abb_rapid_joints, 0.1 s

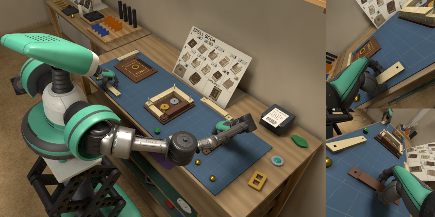R joints 82 46 -81 44 121 -84 -97, 567 -352 26, 0 0 -100, 1 100 0, 26, tips 15 26 124, 24 67 125, 6 67 125, -9 40 64, -21 39 58. L joints -22 51 16 140 36 -72 31, 378 301 26, 0 0 -100, -100 -1 0, 28, tips 15 -26 124, 24 -69 125, 6 -69 125, -10 -41 63, -22 -39 58. Torso joints 257. Base. Camera -193 -859 1081, 46 56 -70, 77 -63 0
T_ROB_R: MoveAbsJ [81.6,46.4,-81.4,44.1,121.4,-84.0,-96.7], vmax, fine, tool0;
T_ROB_R: g_MoveTo 25.9;
T_ROB_R: Set_thumb [14.7,26.1,124.1];
T_ROB_R: Set_index [23.7,67.0,125.2];
T_ROB_R: Set_middle [6.3,67.0,125.1];
T_ROB_R: Set_ring [-9.5,40.2,63.5];
T_ROB_R: Set_little [-20.8,39.3,57.6];
T_ROB_L: MoveAbsJ [-22.4,51.1,16.1,139.7,35.8,-72.0,30.7], vmax, fine, tool0;
T_ROB_L: g_MoveTo 28.2;
T_ROB_L: Set_thumb [15.4,-25.8,124.3];
T_ROB_L: Set_index [23.8,-69.1,125.4];
T_ROB_L: Set_middle [6.3,-68.8,124.5];
T_ROB_L: Set_ring [-9.8,-40.7,63.4];
T_ROB_L: Set_little [-21.6,-39.4,57.6];
Set_torso [257.4];
Set_base [0.0,0.0,0.0];

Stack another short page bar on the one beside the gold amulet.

T_ROB_R: g_MoveTo 23.5;
T_ROB_R: Set_thumb [14.8,28.5,124.2];
T_ROB_R: Set_index [23.2,66.6,124.6];
T_ROB_R: Set_middle [6.3,66.8,124.5];
T_ROB_R: Set_ring [-9.5,40.3,63.7];
T_ROB_R: Set_little [-21.4,39.3,58.2];
T_ROB_L: MoveAbsJ [-21.9,51.5,17.0,140.3,36.9,-73.1,30.9], vmax, fine, tool0;
T_ROB_L: g_MoveTo 26.9;
T_ROB_L: Set_thumb [15.3,-27.0,124.1];
T_ROB_L: Set_index [23.8,-68.5,125.3];
T_ROB_L: Set_middle [6.3,-68.6,124.3];
T_ROB_L: Set_ring [-9.8,-40.7,63.1];
T_ROB_L: Set_little [-21.4,-39.4,57.5];
